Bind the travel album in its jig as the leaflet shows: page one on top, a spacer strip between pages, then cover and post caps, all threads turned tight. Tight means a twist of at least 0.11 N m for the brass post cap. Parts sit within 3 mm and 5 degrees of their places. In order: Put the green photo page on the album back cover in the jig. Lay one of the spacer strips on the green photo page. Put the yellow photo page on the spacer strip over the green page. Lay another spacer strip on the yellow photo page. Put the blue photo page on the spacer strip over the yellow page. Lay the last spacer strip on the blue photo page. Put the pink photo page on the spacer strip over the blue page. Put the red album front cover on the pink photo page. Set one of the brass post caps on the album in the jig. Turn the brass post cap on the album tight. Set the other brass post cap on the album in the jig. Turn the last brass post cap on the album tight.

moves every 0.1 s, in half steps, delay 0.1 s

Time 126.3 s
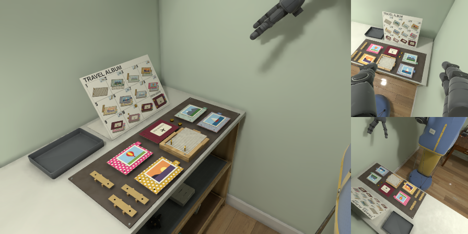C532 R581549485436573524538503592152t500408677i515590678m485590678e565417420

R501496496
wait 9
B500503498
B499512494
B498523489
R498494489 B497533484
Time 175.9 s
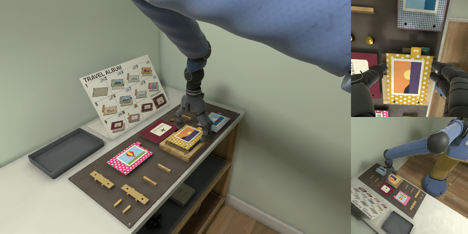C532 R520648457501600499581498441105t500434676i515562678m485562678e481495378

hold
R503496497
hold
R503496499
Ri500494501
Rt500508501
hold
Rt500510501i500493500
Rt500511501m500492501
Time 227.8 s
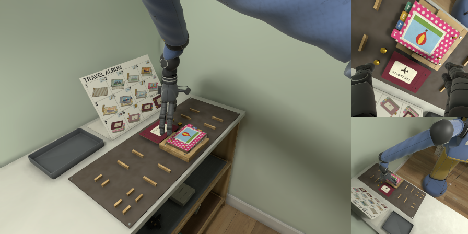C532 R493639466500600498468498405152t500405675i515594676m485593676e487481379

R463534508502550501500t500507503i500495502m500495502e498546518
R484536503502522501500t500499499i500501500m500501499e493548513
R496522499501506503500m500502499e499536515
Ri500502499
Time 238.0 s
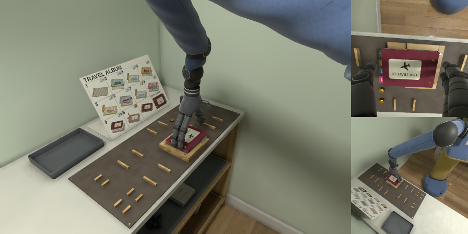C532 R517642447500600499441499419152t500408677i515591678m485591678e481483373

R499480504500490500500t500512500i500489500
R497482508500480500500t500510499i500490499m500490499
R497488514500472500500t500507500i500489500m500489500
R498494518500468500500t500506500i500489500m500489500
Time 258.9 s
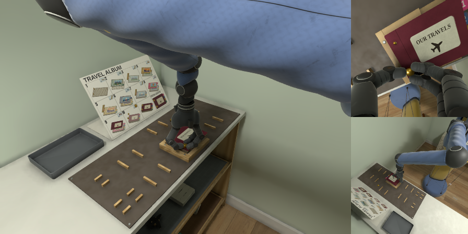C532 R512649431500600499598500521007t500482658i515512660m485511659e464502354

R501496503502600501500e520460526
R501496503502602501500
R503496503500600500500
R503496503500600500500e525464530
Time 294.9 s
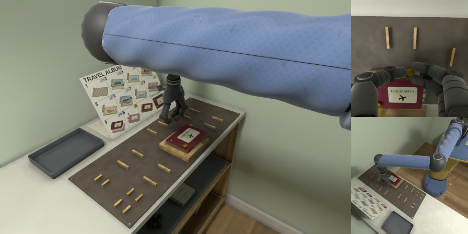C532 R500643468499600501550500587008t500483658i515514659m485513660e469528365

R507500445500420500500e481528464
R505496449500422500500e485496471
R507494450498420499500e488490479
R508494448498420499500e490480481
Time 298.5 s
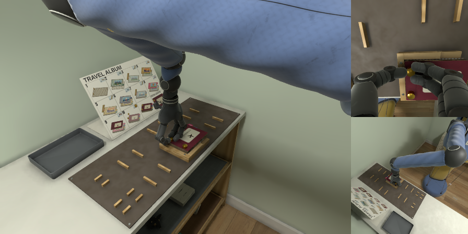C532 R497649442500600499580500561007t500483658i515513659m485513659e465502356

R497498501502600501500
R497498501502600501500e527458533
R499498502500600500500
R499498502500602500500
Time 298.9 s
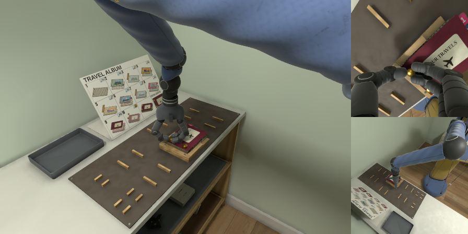C532 R497649442500600500599500489007t500484658i515513660m485513660e471491361

R499498502500602500500e532466537
R501498503500604500500
R501498503500606500500e542462544
R502498501500606500500
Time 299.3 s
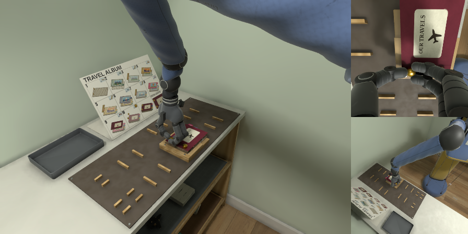C532 R497649442500600500562500422007t500484658i515513660m485514660e478482368

R502498501500604500500
R502498501500604500500e544470543
R503496499500604500500
R503498499500606500500
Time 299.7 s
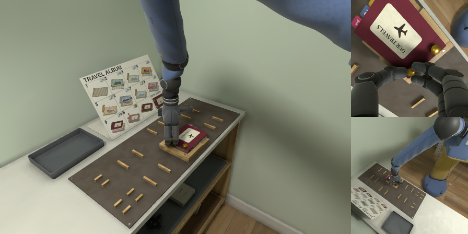C532 R498649443500600500487500401007t500484658i515514660m485514660e488473376

R503498499500604500500e552478546
R503496499500606500500
R503498499500606500500
R501498496500602500500
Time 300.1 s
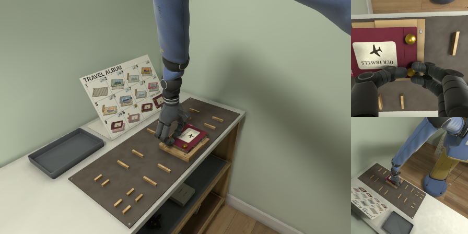C532 R498650442500600500420500440007t500484658i515514660m485513660e499466384

R501496496499600502500e532498528
R501498496499596502500e510508514
R501498496500596500500e500510506
R499498496500596500500e498512506
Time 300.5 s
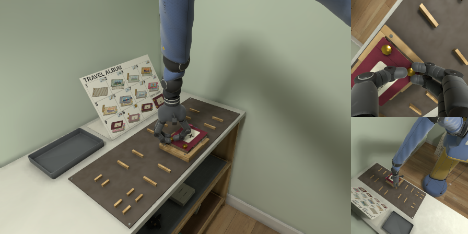C532 R498650442500600500400500510007t500484658i515513660m485513659e503464387

R499498497500570500500e500512506
R501498498500532500500
hold
hold
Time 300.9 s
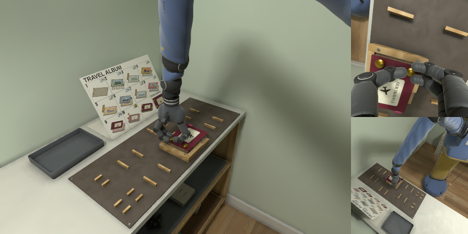C532 R498650441500600500409500541007t500483658i515513660m485513659e503464387

R503496499t500503499e489516500
R503494499500492500500t500501500i500499500m500499500e472522488
R500494500500464500500t500499500i500501500m500501500e452532473
R500496500500434500500t500497500i500502500m500502500
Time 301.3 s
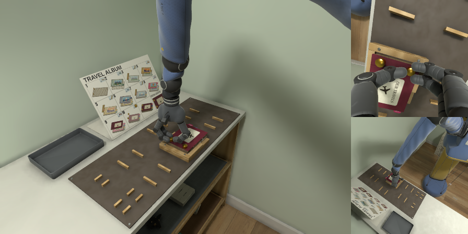C532 R498649442500600500405500530008t500483659i515514660m485513660e497466383

R500496500500414500500t500497499i500504499m500504499
R502496501500404500500t500497500m500504500
R500496500500398500500
R500498500500396500500t500499500i500502500m500502500
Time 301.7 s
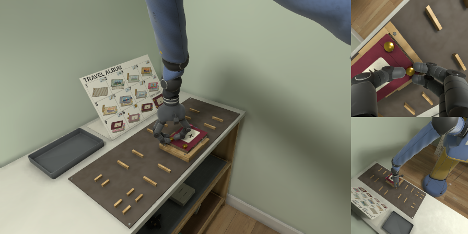C532 R498649442500600500408500461016t500479659i515517660m485517659e487473375

R498498499500396500500t500501500
R501496498500398500500t500501500m500502501e462548476
R501496496500398500500
R501498498500396500500
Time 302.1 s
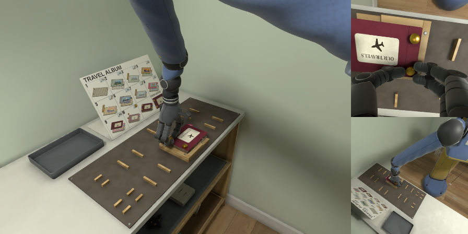C532 R498649442500600500463500407017t500480659i515519660m485519660e477482367

R499498497502398501500e471550479
R501496498502398501500
R501496496500398500500
R501498496500398500500
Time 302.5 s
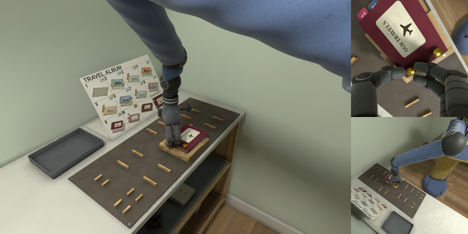C532 R498649442500600500539500408017t500480659i515519660m485519660e470492360

R499498497500396500500e478556484
R501498498500400500500
R501496496500402500500
R501496496500402500500e486548486
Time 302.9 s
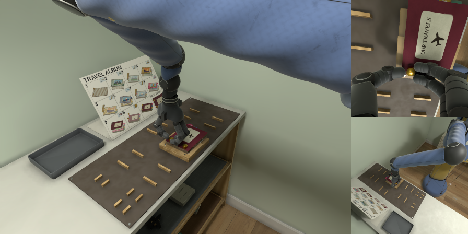C532 R497649442500600500592500462017t500480659i515519660m485519660e465503355

R501496496500402500500
R503498497499406502500
R503498497499410502500e497528501
R501498496502416501500e498518499
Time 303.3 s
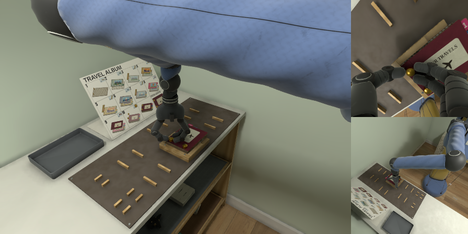C532 R497649442500600500595500532017t500480659i515519660m485519660e462511352

R501496498502412501500
R501496496500404500500
R503498497500402500500e495544496
R503498499500402500500
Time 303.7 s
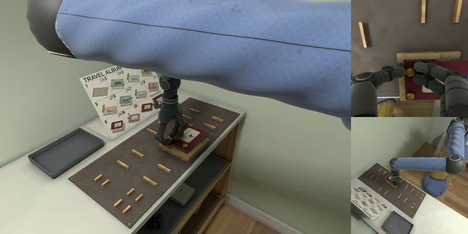C532 R497649442500600500551500586017t500480659i515519660m485519660e460518348

R503496497500402500500
R503498497500402500500e499544497
R503496497500402500500
R505496498500402500500
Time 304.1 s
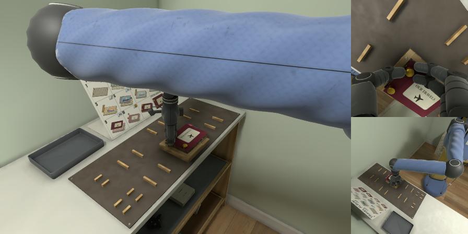C532 R498649442500600500478500598017t500480659i515519660m485519660e459527346

R504496499500408500500
R503498499500444500500
R501498498499482502500e504504508
hold
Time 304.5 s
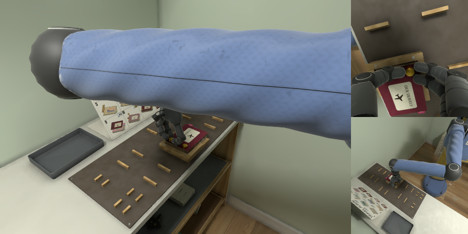C532 R498649442500600500439500579017t500480659i515519660m485519660e459532345

hold
Ri500496500m500496500e505494515
R501498498m500495500e505488515
Ri500495501m500495500e504490512
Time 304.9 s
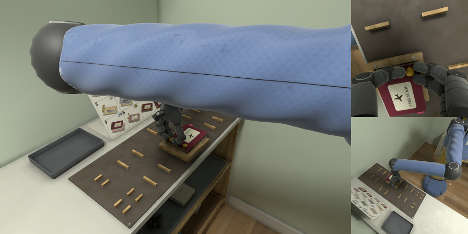C532 R498649442500600500439500579014t500479659i515516660m485516660e459529346

Ri500495501m500495500
Ri500495500m500495500
Ri500494500m500495500
Rt500502499i500499499m500499499
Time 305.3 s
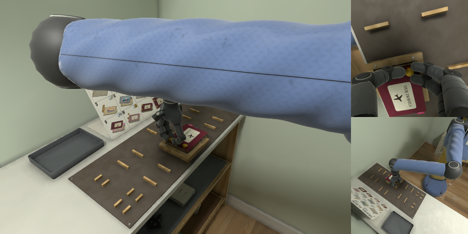C532 R498649442500600500439500579009t500479659i515511661m485511661e459528346

R503498497500506500500t500504498i500498498m500498498e504496512
R501498496500534500500t500507497i500497497m500497497e503474516
R501496498500564500500i500496497m500496497
R500494500500580500500t500505498i500496498m500496498e508464520
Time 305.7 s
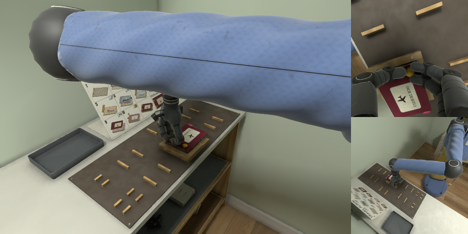C532 R498649442500600500461500592007t500481658i515511660m485511660e460523348

R499496497500590500500
R499496497500596500500
R498494499500598500500e512464521
R498496499500596500500
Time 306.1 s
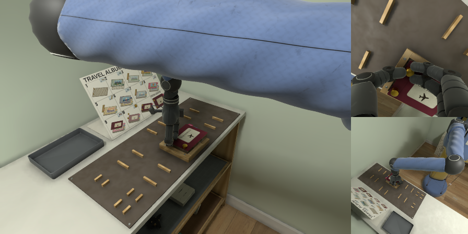C532 R498649442500600499531501595007t500482658i515511660m485511660e461514351

R498494499500592500500
R498494499500588500500e505484510
R498496499500586500500t500506498i500495498m500495498
R498496499500590500500
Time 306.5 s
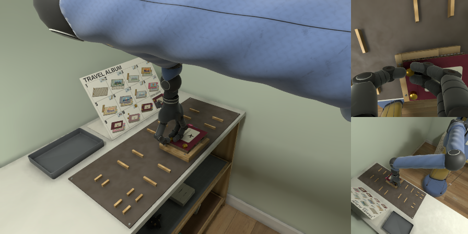C532 R497649442500600500584501554006t500482658i515511660m485511660e463508353

R500496500500596500500e517466525
R500496500500598500500
R499496502500598500500e522462529
R499496502500598500500
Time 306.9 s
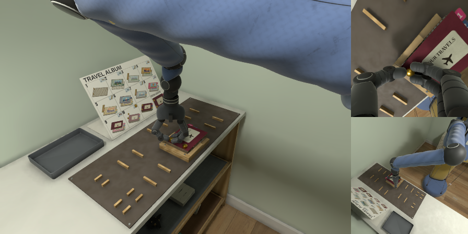C532 R497649442499600500599501483006t500483658i515511660m485511660e467499357

R500496500500602500500e527460533
R500496500500604500500
R500496500500602500500e532462537
R500496500500604500500
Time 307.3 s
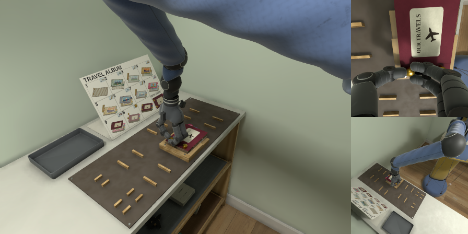C532 R498650442499600500558500419006t500483658i515511660m485511660e473488363

R500496500498604499500
R500496500498602499500e538466541
R500496500500602500500
R500496500500602500500
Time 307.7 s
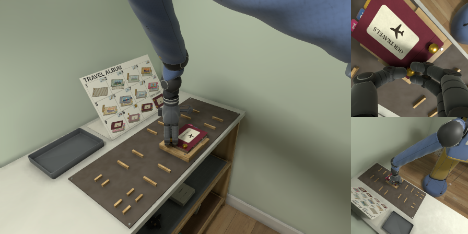C532 R498650442500600500483500401006t500483658i515511660m485511660e481479370

R501496498500604500500e546470544
R501496498500604500500
R500496500500602500500
R500496500500604500500e552476546
